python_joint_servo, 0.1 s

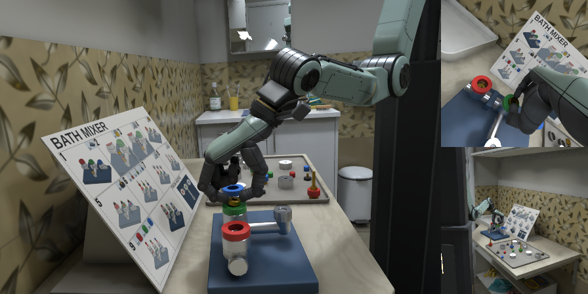R joints 12 20 81 -24 -73 42, 678 -194 101, 0 1 -100, 61 -79 0, 8, tips 22 37 129, 24 73 130, 8 53 78, -13 50 70. Torso joints 753. Base. Camera 1104 140 337, -75 -62 -23, -63 78 -7
arm.servo_j([0.212, 0.356, 1.415, -0.416, -1.275, 0.730])
arm.gripper.move(0.008)
arm.move_thumb(0.022, 0.037, 0.129)
arm.move_index(0.024, 0.073, 0.130)
arm.move_middle(0.008, 0.053, 0.078)
arm.move_ring(-0.013, 0.050, 0.070)
torso.move(0.753)
base.move(0.000, 0.000, 0.000)

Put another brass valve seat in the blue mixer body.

arm.servo_j([0.212, 0.355, 1.407, -0.417, -1.267, 0.734])
arm.gripper.move(0.000)
arm.move_thumb(0.022, 0.040, 0.127)
arm.move_index(0.024, 0.070, 0.129)
arm.move_ring(-0.013, 0.050, 0.069)
